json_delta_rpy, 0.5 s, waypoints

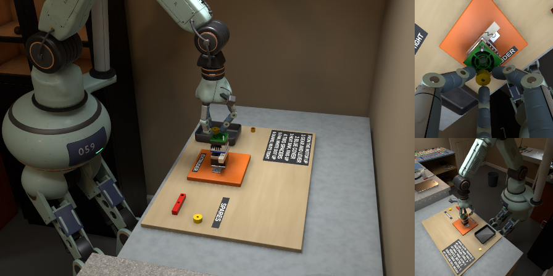R 437 145 135, 0 0 -100, -80 -60 0, 28, tips 0 -22 147, 19 11 147, -19 11 146. Base. Camera 1110 -698 717, -56 67 -49, 78 63 -3

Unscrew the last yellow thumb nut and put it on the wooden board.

{"arm": {"position": {"x": 0.5, "y": 0.2, "z": 0.1}, "rotation": {"roll": -0.4, "pitch": 0.2, "yaw": 20.1}, "grip": 0.03, "thumb": {"thumb_x": 0.0, "thumb_y": 5.0, "thumb_z": 0.0}, "index": {"index_x": -4.2, "index_y": -2.3, "index_z": 0.2}, "middle": {"middle_x": 3.2, "middle_y": -2.8, "middle_z": 0.2}}, "base": {"forward": -0.1, "left": 0.0, "turn_left": 0.0}}
